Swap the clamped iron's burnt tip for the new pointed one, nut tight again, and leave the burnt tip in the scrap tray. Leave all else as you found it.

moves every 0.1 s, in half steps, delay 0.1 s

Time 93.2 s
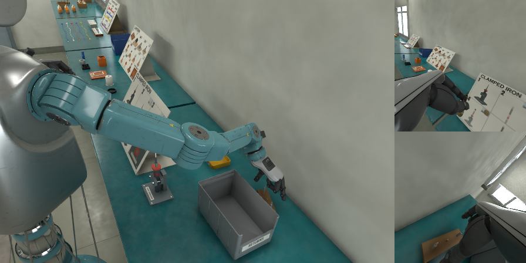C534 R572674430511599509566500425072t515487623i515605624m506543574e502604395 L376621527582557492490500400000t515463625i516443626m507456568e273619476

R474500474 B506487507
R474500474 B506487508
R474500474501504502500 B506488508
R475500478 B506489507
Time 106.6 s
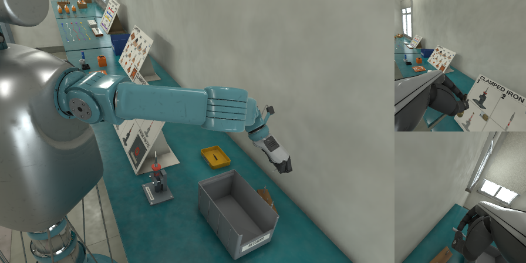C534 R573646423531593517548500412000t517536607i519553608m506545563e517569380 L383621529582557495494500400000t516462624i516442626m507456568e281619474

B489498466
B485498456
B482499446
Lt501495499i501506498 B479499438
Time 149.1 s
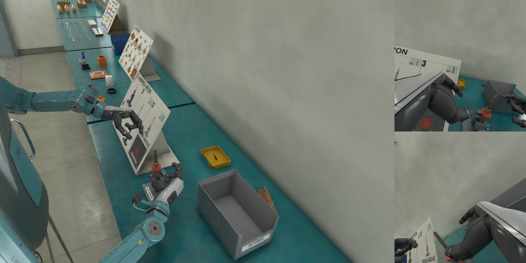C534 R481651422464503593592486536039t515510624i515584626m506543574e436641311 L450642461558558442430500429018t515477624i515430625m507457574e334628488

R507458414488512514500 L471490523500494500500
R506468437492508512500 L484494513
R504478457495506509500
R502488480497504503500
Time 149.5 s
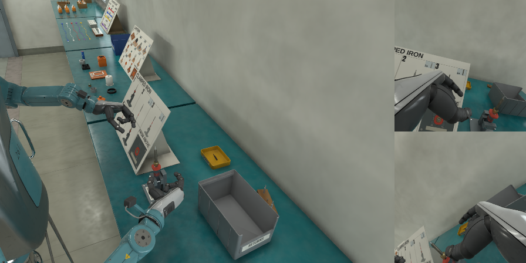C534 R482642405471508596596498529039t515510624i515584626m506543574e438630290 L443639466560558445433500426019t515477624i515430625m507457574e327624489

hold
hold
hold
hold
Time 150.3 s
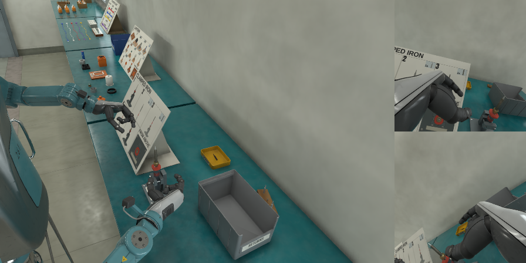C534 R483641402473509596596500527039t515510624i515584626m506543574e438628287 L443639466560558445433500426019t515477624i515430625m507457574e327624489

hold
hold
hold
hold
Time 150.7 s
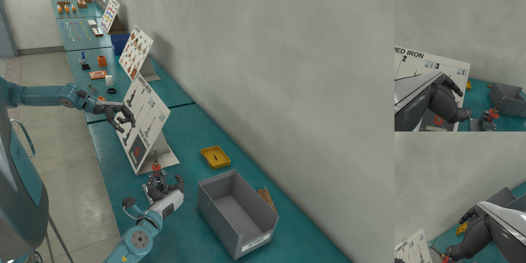C534 R483641402473509596596500527039t515510624i515584626m506543574e438628287 L443639466560558445433500426019t515477624i515430625m507457574e327624489

done
